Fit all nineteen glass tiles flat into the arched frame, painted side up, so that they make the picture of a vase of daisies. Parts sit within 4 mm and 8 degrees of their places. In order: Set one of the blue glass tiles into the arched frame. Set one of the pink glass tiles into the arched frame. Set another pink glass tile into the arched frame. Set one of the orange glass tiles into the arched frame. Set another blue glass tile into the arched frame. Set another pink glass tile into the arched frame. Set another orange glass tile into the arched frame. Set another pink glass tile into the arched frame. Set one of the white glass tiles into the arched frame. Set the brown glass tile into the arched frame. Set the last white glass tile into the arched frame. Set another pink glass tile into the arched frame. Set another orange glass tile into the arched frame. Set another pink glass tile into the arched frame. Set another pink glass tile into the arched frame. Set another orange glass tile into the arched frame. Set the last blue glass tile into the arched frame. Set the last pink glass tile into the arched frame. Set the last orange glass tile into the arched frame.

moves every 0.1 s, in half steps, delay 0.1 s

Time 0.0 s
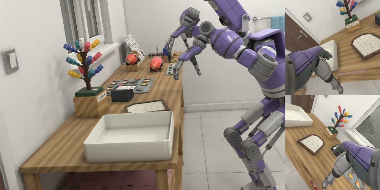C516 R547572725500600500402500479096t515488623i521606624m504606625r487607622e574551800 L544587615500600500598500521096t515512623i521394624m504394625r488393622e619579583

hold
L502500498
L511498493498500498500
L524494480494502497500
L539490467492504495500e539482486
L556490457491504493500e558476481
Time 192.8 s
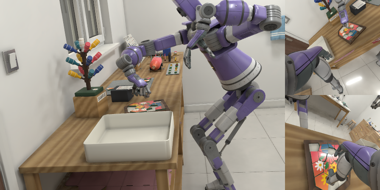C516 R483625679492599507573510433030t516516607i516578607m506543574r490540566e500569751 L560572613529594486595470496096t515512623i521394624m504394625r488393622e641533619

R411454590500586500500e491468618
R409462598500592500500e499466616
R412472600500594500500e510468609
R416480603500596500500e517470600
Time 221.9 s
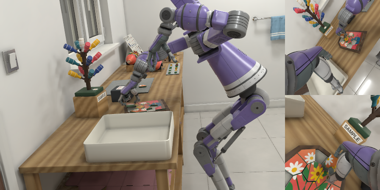C516 R470635674510600502402510483026t517519607i516575607m506545562r490543556e517578748 L517572613521594475586470459096t515512623i521394624m504394625r488393622e594533587

R504502500500496500500
R504504500
R502506500
R500508500
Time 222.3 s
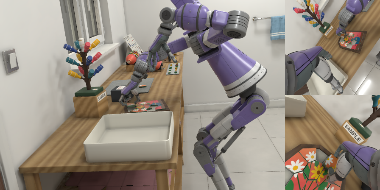C516 R470636674510600502402510481026t517519607i516575607m506545562r490543556e518579749 L517572613521594475586470459096t515512623i521394624m504394625r488393622e594533587

R500508500
R500506498
R502506498
R502506500t499510497
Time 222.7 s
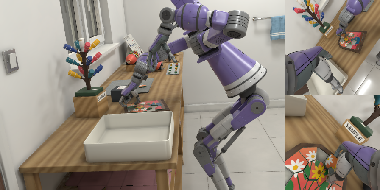C516 R470637674509600502402510481026t517519607i516575607m506545562r490543556e518579749 L517572613521594475586470459096t515512623i521394624m504394625r488393622e594533587

R502506500
hold
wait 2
Rt500505498i501495499
Rt501500500i500499500
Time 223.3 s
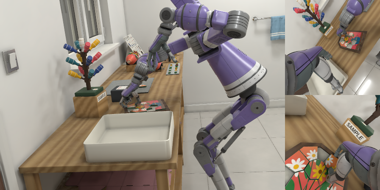C516 R471638674510600502402510481027t516519607i516575607m506545562r490543556e518580749 L517572613521594475586470459096t515512623i521394624m504394625r488393622e594533587

R500498500t499499500i500501500
Rt499498501i500502500
Rt499498501i500503500
Rt500498501i499502501m500499503r500499503
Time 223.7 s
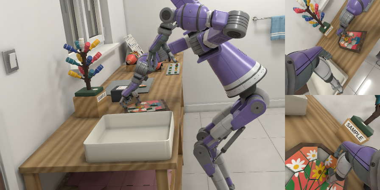C516 R471638674510600502402510481029t515517608i516577607m506545562r490543556e518580749 L517572613521594475586470459096t515512623i521394624m504394625r488393622e594533587

Rt500498500m500498507r500498506
Ri500501501m500499508r500498507
R500496500m500499507r500499506
R500486500m500500505r500499504
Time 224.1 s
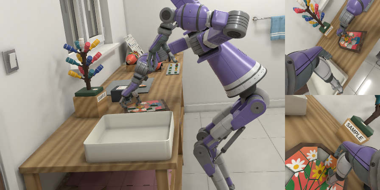C516 R471638674510600502402510481031t516515608i516579609m506543570r490541562e518580749 L517572613521594475586470459096t515512623i521394624m504394625r488393622e594533587

R500476502r500500503
R499468508500504500500
R498456522500514500500r500500501
R496442540500528500500m500500501
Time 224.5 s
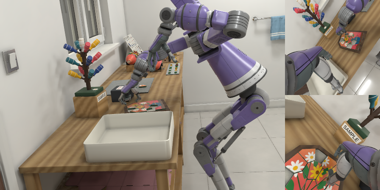C516 R471632676509600502402510484031t516515608i516579609m506543574r490540566e517578750 L517572613521594475586470459096t515512623i521394624m504394625r488393622e594533587

R494436566500546500500e495466536
R493432594500564500500e496460546
R492442614500578498500e497450552
R490456626500586498500e500460548
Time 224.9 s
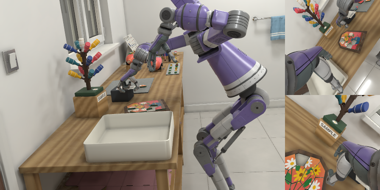C516 R469619692509600497403509522031t516515608i516579609m506543574r490540566e516571757 L517572613521594475586470459096t515512623i521394624m504394625r488393622e594533587

R492472626502588498500e504478543
R492484632502592498500e506466545
R492496632502592498500e506444543
R492500634502592500500e510436543
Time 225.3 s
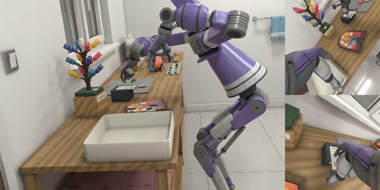C516 R468613718506599492436510576031t516515608i516579609m506543574r490540566e517564768 L517572613521594475586470459096t515512623i521394624m504394625r488393622e594533587

R491502636502594500500e511444535
R490506630500590498500e511476531
R490522626500586498500e512494527
R493546618502580498500e506518519
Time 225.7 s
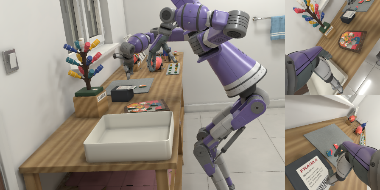C516 R466615747500599489499511599031t516515608i516579609m506543574r490540566e520554776 L517572613521594475586470459096t515512623i521394624m504394625r488393622e594533587

R493562596502568500500e503536508
R497576572502552500500e502548502
R498566546502532500500
R498550524500516500500
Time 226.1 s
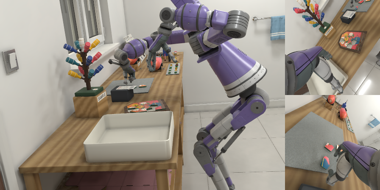C516 R465628766496600491544510589031t516515608i516579609m506543574r490540566e521560779 L517572613521594475586470459096t515512623i521394624m504394625r488393622e594533587

R499534510500508502500
R500524502
R500516500
hold
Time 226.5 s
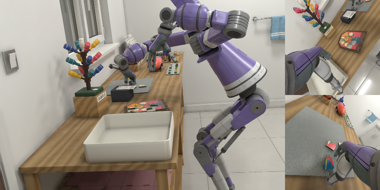C516 R464635768495600491549510587031t516515608i516579609m506543574r490540566e521566778 L517572613521594475586470459096t515512623i521394624m504394625r488393622e594533587

hold
R500500500
hold
R498506502
R494516503
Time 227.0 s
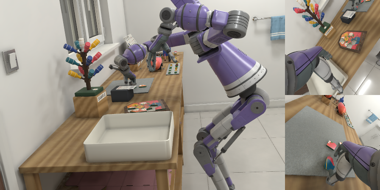C516 R464636768495600491548510587031t516515608i516579609m506543574r490540566e521566778 L517572613521594475586470459096t515512623i521394624m504394625r488393622e594533587

R494522503500498500500
R496520502
R498514502
hold
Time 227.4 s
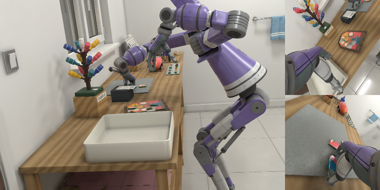C516 R463640769495600491548510587031t516515608i516579609m506543574r490540566e520569776 L517572613521594475586470459096t515512623i521394624m504394625r488393622e594533587

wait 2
R500500500t501505498i501495499
hold
Ri500496499
Rt500501500
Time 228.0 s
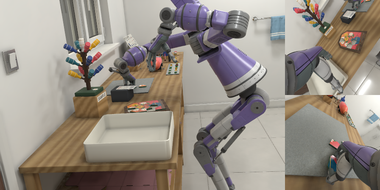C516 R463641769495600491548510587027t516518607i517576608m506543574r490540566e520569776 L517572613521594475586470459096t515512623i521394624m504394625r488393622e594533587

Rt500505499i500495498m500500498r500500498
Ri501494498m500500497r500500497
R500494500t500506499i501493498m500500497r500500497
R500484500t500507498m500500497r500500497
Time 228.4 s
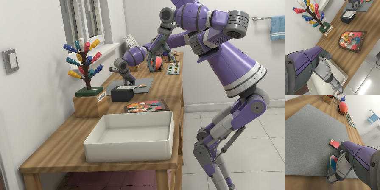C516 R463640769495600491548510587026t516518607i516575607m506543573r490540564e520569776 L517572613521594475586470459096t515512623i521394624m504394625r488393622e594533587

R500474498t500508498i501492498m500500497r500500497
R502466496500496500500m500500497r500500497
R505452486500486498500e503464514
R511434471500472498500t500510497i501490497m500500497r500501497
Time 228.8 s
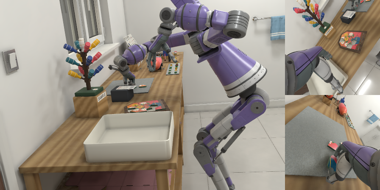C516 R463636769495600491547510588026t516519607i516575607m506543569r490540561e520566777 L517572613521594475586470459096t515512623i521394624m504394625r488393622e594533587

R519422448500452500500
R529420422500426500500m500500497r500501498
R535434407500412500500e510446519
R537454401500406498500m500501498r500501498e507456509
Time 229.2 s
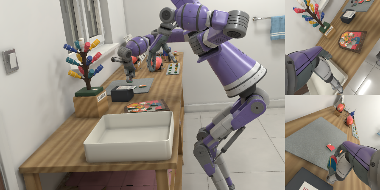C516 R466622760497600491521510597026t516519607i516575607m506543566r490541558e522555783 L517572613521594475586470459096t515512623i521394624m504394625r488393622e594533587

R537476401500408498500e504466500
R538490397498406500500e502476498
R539500399498406498500m500501499r500501500e499488494
R540502397498404498500e497494492
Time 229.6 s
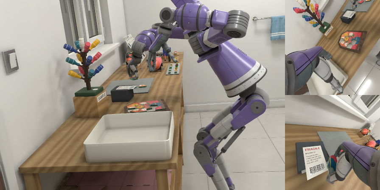C516 R475613736505600492446509584026t516519607i516575607m506544564r490542556e523547783 L517572613521594475586470459096t515512623i521394624m504394625r488393622e594532587

R538506397498404500500e495498487
R538508397498404500500e494498483
R537512399498406500500e492506481
R540518397498404500500e490512479
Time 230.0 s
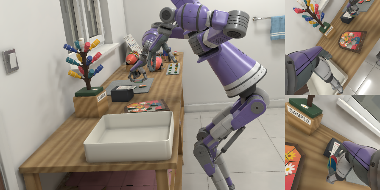C516 R484614714509600498404509528026t516519607i516575607m506545563r490543556e522546780 L517571613521594475586470459096t515512623i521394624m504394625r488393622e594533587

R538524397498406500500e487518471
R538528395498404500500e485520464
R537536399498406498500e484524456
R537542401498406498500e483526444
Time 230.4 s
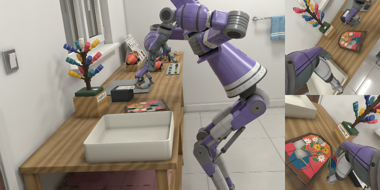C516 R492619692508600505410510457026t516519607i516575607m506545563r490543556e519549774 L517572613521594475586470459096t515512623i521394624m504394625r488393622e594533587

R535550405498412500500e484532438
R530552418498426500500e487550443
R524546434498440500500e494566459
R514528455498460500500e499560472
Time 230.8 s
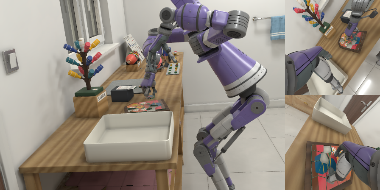C516 R500629673504599510454510412026t516519607i516575607m506545563r490543556e515556761 L517572613521594475586470459096t515512623i521394624m504394625r488393622e594533587

R508518475498476500500e503550488
R505516488e504538496
R500514498e504526502
Re502510502
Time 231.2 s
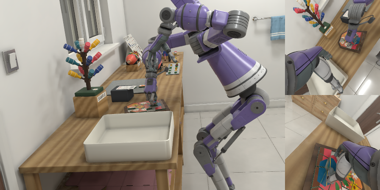C516 R502634666503600509473510404026t516519607i516575607m506545563r490543556e516567757 L517572613521594475586470459096t515512623i521394624m504394625r488393622e594533587

hold
R500500502
hold
R500502500500498500500
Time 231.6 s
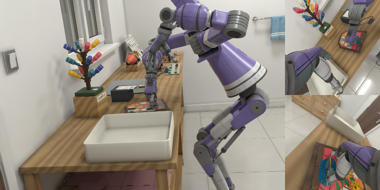C516 R502635666502600509473509404026t516519607i516575607m506545563r490543556e516568757 L517572613521594475586470459096t515512623i521394624m504394625r488393622e594533587

R500506502e502514502
R500510502500498500500e504524504
R500510502e506528505
R498508500e506524503
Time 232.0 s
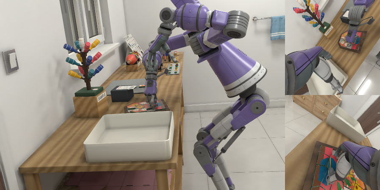C516 R502637666502600509474509404026t516519607i516575607m506545563r490543556e516571758 L517572613521594475586470459096t515512623i521394624m504394625r488393622e594533587

R500508500e504520500
R500508500e504518500
R500506500e506520503
Re504514500
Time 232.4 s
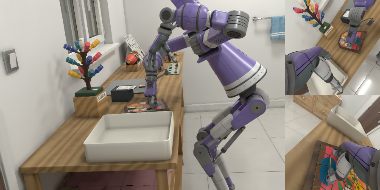C516 R502638666502600509475509404026t516519607i516575607m506545563r490543556e517576758 L517572613521594475586470459096t515512623i521394624m504394625r488393622e594533587

hold
hold
Rt500505498i501495499
Rt500499500i500499500e504512502
Rt499499500i500501500
